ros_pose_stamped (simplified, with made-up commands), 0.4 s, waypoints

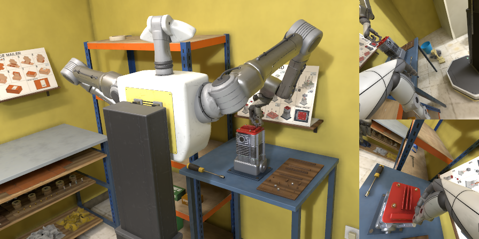R 618 -70 240, -4 -11 -99, 46 88 -11, 0, tips 18 41 123, 19 60 124, 7 48 73, -11 45 65. L 312 359 116, 0 0 -100, -30 95 0, 74, tips 9 10 133, 16 -112 134, 6 -47 81, -11 -43 72. Base. Camera -827 -788 817, 73 61 -31, 62 -78 -8
right_pose: {position: {x: 0.6176, y: -0.0699, z: 0.2403}, orientation: {x: -0.235, y: -0.970, z: 0.057, w: 0.009}}
right_gripper: {position: 0.0000}
right_thumb: {thumb_x: 0.0181, thumb_y: 0.0413, thumb_z: 0.1227}
right_index: {index_x: 0.0191, index_y: 0.0601, index_z: 0.1235}
right_middle: {middle_x: 0.0072, middle_y: 0.0478, middle_z: 0.0726}
right_ring: {ring_x: -0.0111, ring_y: 0.0447, ring_z: 0.0651}
left_pose: {position: {x: 0.3115, y: 0.3589, z: 0.1164}, orientation: {x: -0.152, y: 0.988, z: 0.002, w: 0.000}}
left_gripper: {position: 0.0736}
left_thumb: {thumb_x: 0.0087, thumb_y: 0.0102, thumb_z: 0.1330}
left_index: {index_x: 0.0164, index_y: -0.1125, index_z: 0.1342}
left_middle: {middle_x: 0.0062, middle_y: -0.0468, middle_z: 0.0807}
left_ring: {ring_x: -0.0107, ring_y: -0.0434, ring_z: 0.0719}
base: {forward: 0.0000, left: 0.0000, turn_left: 0.000}

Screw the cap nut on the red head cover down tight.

right_pose: {position: {x: 0.6159, y: -0.0678, z: 0.2410}, orientation: {x: -0.420, y: -0.906, z: 0.055, w: -0.001}}
right_thumb: {thumb_x: 0.0201, thumb_y: 0.0587, thumb_z: 0.1147}
right_index: {index_x: 0.0222, index_y: 0.0465, index_z: 0.1161}
right_middle: {middle_x: 0.0072, middle_y: 0.0478, middle_z: 0.0712}
right_ring: {ring_x: -0.0111, ring_y: 0.0457, ring_z: 0.0630}
left_pose: {position: {x: 0.3112, y: 0.3595, z: 0.1166}, orientation: {x: -0.152, y: 0.988, z: 0.002, w: 0.001}}
left_gripper: {position: 0.0739}
left_thumb: {thumb_x: 0.0088, thumb_y: 0.0104, thumb_z: 0.1333}
left_index: {index_x: 0.0166, index_y: -0.1126, index_z: 0.1342}
left_ring: {ring_x: -0.0107, ring_y: -0.0434, ring_z: 0.0718}
base: {forward: 0.0000, left: -0.0001, turn_left: -0.001}
